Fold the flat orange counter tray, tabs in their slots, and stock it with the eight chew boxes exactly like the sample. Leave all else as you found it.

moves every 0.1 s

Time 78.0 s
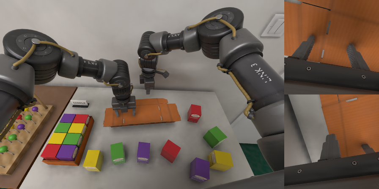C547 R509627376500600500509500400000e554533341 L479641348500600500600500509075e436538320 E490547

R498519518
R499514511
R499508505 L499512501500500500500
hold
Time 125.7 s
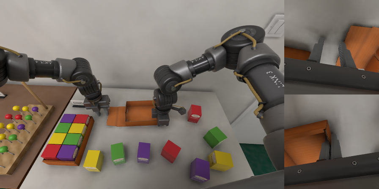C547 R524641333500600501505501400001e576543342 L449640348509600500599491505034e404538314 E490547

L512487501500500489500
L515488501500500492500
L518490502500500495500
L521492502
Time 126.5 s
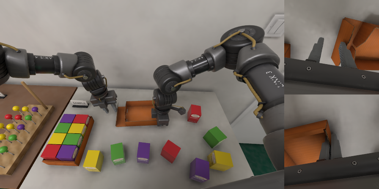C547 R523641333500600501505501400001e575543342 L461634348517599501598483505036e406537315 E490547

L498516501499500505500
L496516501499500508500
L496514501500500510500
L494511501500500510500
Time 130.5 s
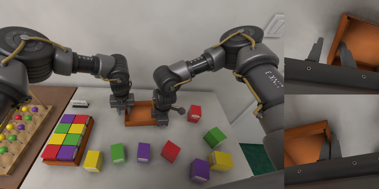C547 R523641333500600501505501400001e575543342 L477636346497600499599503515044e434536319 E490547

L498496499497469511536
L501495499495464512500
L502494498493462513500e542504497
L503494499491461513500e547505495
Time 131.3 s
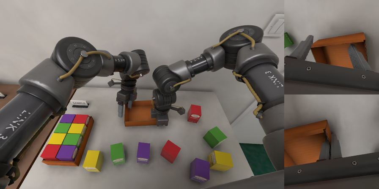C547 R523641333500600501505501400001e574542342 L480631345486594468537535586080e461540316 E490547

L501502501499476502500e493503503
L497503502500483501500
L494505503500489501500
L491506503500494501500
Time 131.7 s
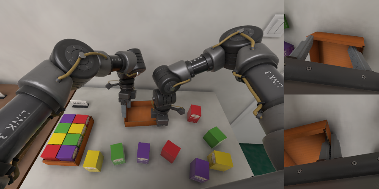C547 R523641333500600501505501400001e574543342 L481631346494593464514536592079e458542317 E490547

L490505503
L491505503
L491506503
L492511503
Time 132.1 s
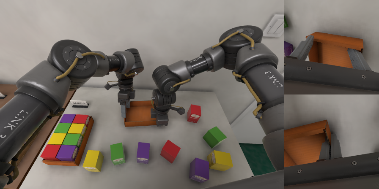C547 R522641333500600501505501400001e574543342 L480632346496593464513536592079e457543318 E490547

L492515502
L492518501
L493521501
L495521500
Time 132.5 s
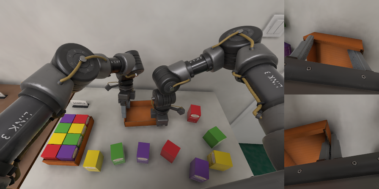C547 R522641333500600502505502400001e574543343 L480634347496593464512536592079e458545318 E490547

L497519499
L498518499
hold
hold
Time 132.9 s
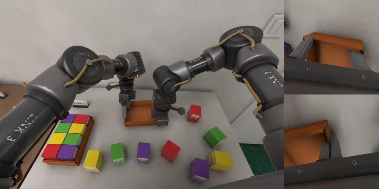C547 R523641333500600501505501400001e575543343 L481634347495593463512537592080e461546317 E490547

R502507500498501500540 L498517499
R502504500498501500540 L498512499
R502501500499501500540 L500506499
R500498501500500500540 L503498499
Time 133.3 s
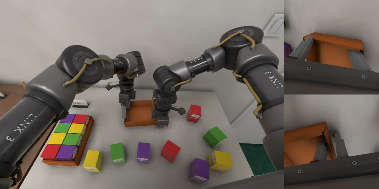C547 R523641332500600500505500400025e575543342 L480634346494593463511537592079e460545317 E490547

R499498500500500500540 L506489499
R500499499500500500535 L505480500e497479499
R500498499 L502476500503500500500e491472499
R500492500 L498476500506500499500
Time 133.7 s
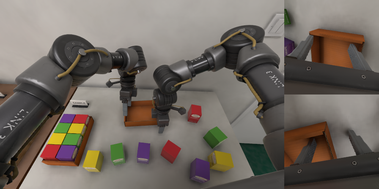C547 R523641332500600500505500400075e575542342 L482627346494593465511536593080e459537316 E490547

R499481500 L496477500511500498500
R499466500 L495478500515500497500
R499455499e505463494 L496479499517501497500
R500450500e507460492 L497480499516501497500
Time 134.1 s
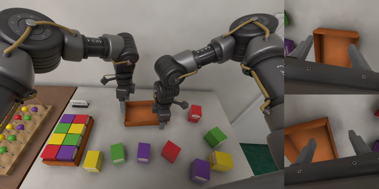C547 R523628332500600501505501400075e577533340 L481618346497599483512517598080e442526316 E490547

R501452499e506461490 L498482499514500497500
R501463500 L499487500510500498500
R500477500 L499493500506500498500
R500490501 L499497500503500499500
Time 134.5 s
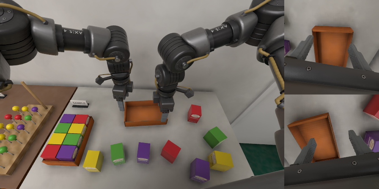C547 R523613332500600501505501400075e579520337 L480612346500600499513501599080e432520315 E490547

R500497500
hold
hold
L500501500
E504507
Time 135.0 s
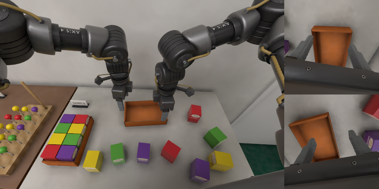C547 R523612332500600500505500400075e579520337 L480612346500600500513500599080e431520315 E490547

E515524
E527542
E529545
E521533
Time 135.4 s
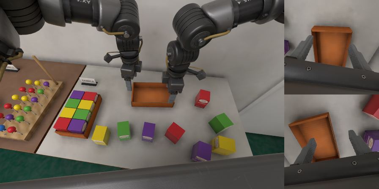C556 R533609332501600500495500400075e589517331 L491609350500600500522500598080e440518324 E495556

hold
hold
hold
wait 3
R500499500 L500499500
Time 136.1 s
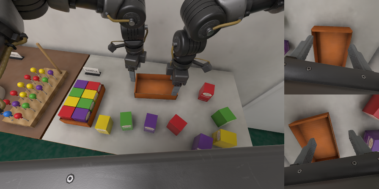C558 R535609332501600500493500400075e591516330 L494609351500600500524500597080e442517326 E497558

R500496500e501497500 L500496500e500497500
R500491500e501492500 L500491500e500491500
R500486500e501485500 L500485500e500485500
R500481500e501481500 L500480499e500481500
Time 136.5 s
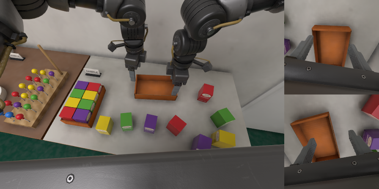C558 R535608332500600500493500400075e591516330 L494608351500600500524500597080e442517326 E497558

R500476500e501477499 L500476499e500478500
R500474500e501475499 L500474499e500476499
R500476499e501477499 L500476500e500477500
R499478499e500479500 L500479500e500479500
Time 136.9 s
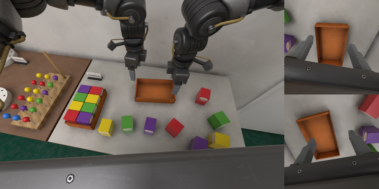C558 R535607332500600500493500400075e592515329 L494607351500600500524500597080e442516326 E497558

R500479500e500479500 L500480500e500479500
R500480500e500479500 L500480500e500479500
R500479500e501479500 L500478500e500479500
R500479499e501480500 L500479499e500480500
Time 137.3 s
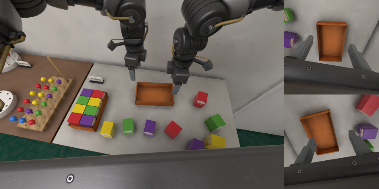C558 R535607332500600500493500400075e591515329 L494607351500600500524500597080e442516326 E497558

R500480500e501480500 L500480499e500480500
R500481500e500480500 L500481500e500480500
R500481500e500480500 L500481500e500481500
R500481500e500481500 L500481500e500481500
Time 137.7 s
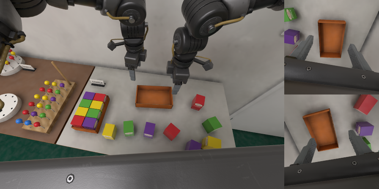C558 R535607332500600500493500400075e591515329 L494607351500600500524500597080e442516326 E497558

R500481500e501481500 L500481500e500481500
R499481500e501482500 L500481500e500481500
R499482499e500482500 L500482500e500482500
R500483499e500482500 L500483500e500483501
